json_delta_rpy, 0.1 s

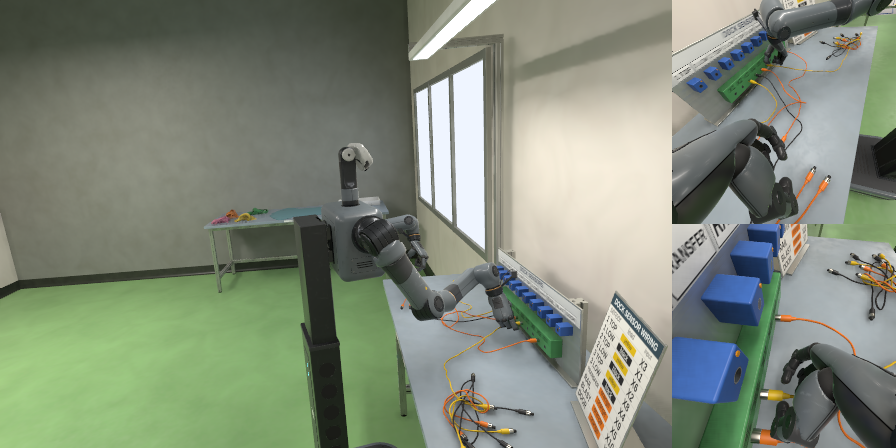R 619 -149 73, 57 20 -80, -41 -77 -49, 12, tips 17 27 108, 26 67 108, 6 44 73, -13 40 65. L 412 321 178, -43 3 -90, -56 78 29, 12, tips 17 -26 107, 26 -66 109, 6 -44 75, -13 -41 67. Base. Camera -328 -1456 849, 21 95 -22, 97 -23 -9

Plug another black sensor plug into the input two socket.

{"right": {"position": {"x": -10.5, "y": 2.2, "z": 8.7}, "rotation": {"roll": -0.1, "pitch": 0.0, "yaw": 1.5}, "grip": 0.14}, "left": {"position": {"x": 4.0, "y": -18.6, "z": -5.2}, "rotation": {"roll": -0.9, "pitch": 0.1, "yaw": -6.9}}}
